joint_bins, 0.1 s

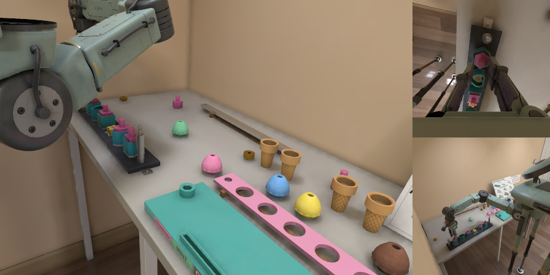R joints -26 108 -94 78 -71 90 3, 466 541 110, -1 0 -100, 98 18 -1, 30. Torso joints 618. Base. Camera 214 -455 370, 55 73 -41, 81 -58 6

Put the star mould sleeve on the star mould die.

139 132 132 139 132 128 135 133 128 128 128 128
